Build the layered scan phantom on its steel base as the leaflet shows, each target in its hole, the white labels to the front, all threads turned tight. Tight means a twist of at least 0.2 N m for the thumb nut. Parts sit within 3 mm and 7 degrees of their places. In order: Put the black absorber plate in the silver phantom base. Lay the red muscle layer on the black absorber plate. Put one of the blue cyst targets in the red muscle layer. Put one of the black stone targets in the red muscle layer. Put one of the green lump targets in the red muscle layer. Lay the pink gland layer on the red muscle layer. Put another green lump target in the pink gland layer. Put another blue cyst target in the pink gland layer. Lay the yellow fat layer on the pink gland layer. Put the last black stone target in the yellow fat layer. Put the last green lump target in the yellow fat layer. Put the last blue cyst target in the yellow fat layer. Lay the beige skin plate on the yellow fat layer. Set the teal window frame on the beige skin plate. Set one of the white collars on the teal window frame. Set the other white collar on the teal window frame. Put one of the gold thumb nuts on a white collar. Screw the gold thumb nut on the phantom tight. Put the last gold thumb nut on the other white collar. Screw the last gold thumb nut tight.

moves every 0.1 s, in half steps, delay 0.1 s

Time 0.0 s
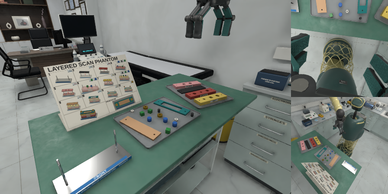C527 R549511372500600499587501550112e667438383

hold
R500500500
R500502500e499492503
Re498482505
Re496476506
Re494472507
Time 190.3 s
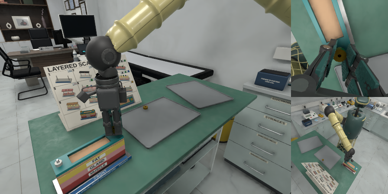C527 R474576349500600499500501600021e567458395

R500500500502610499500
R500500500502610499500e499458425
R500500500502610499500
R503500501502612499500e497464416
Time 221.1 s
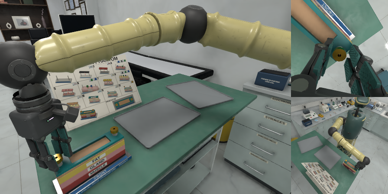C527 R443575320500600500478500402034e539504390

R499500498500436500479
R500500500500466500500
hold
hold
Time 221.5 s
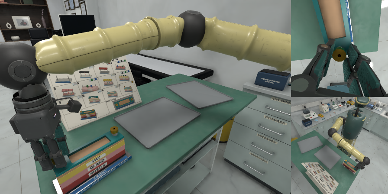C527 R443575320500600500526500403022e538507390

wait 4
R502498499
hold
hold
R502498499500528500500e499498498
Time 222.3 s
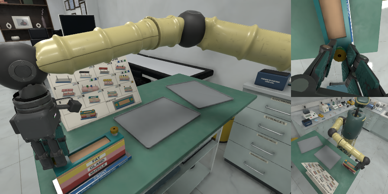C527 R443575320500600500526500403022e539507390

R502498499500558500500
R502498499500582500500
R502498499500598500500
R502498499500606500500
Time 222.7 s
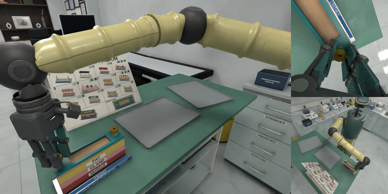C527 R443575320500600500480500402022e539504389

R502498499498606501500e504468490
R502498499498606501500e505472491
R502498499500606500500e504474490
R502498499501606502500
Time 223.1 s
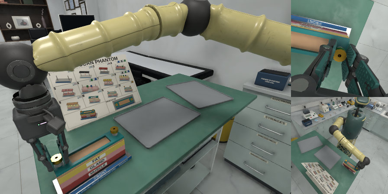C527 R443575320500600500416500446022e539497387

R502498499501606502500e505470485
R502498499501606502500
R502498499500606500500e506468482
R502498499501606502500
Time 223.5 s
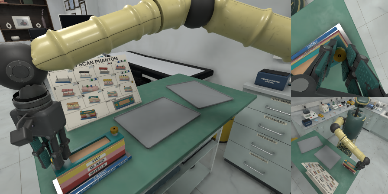C527 R443575320500600500403500522022e540491383

R502498499501606502500e505468481
R502498499500606500500
R502498499500608500500
R502498499501610502500e506462469
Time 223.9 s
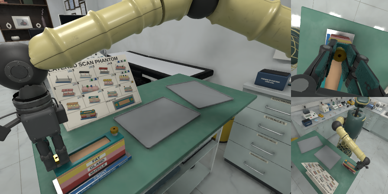C527 R443575320500600500448500585022e541484379

R502498499501610502500
R502498499500610500500e507464465
R502500499500612500500
R502500499500612500500e506464458
